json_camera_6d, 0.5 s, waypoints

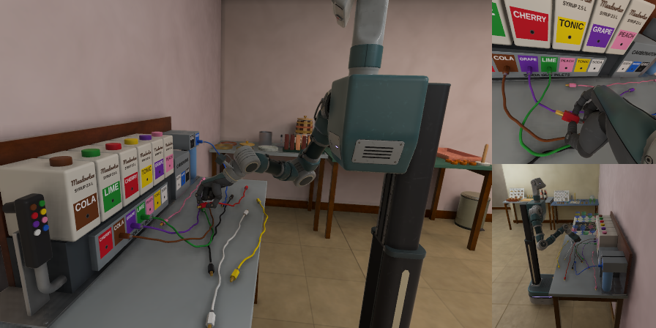R -141 150 913, -28 96 -6, -77 -19 61, 4, tips 18 33 107, 20 58 108, 6 45 63, -10 43 56, -22 42 51. Base. Camera 1290, 3 -97 -23
{"arm": {"position": [-0.141, 0.150, 0.913], "rotation": [-0.570, -0.221, -0.791, -0.772, -0.185, 0.608], "gripper": 0.004, "thumb": [0.018, 0.033, 0.107], "index": [0.020, 0.058, 0.108], "middle": [0.006, 0.045, 0.063], "ring": [-0.010, 0.043, 0.056], "little": [-0.022, 0.042, 0.051]}, "base": [0.000, 0.000, 0.000]}

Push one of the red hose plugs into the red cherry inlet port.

{"arm": {"position": [-0.174, 0.126, 0.885], "rotation": [-0.725, -0.270, -0.634, -0.594, -0.219, 0.774], "gripper": 0.000, "thumb": [0.019, 0.043, 0.102], "index": [0.021, 0.047, 0.103], "middle": [0.006, 0.045, 0.062], "ring": [-0.010, 0.044, 0.056], "little": [-0.022, 0.042, 0.051]}, "base": [0.000, 0.000, 0.000]}
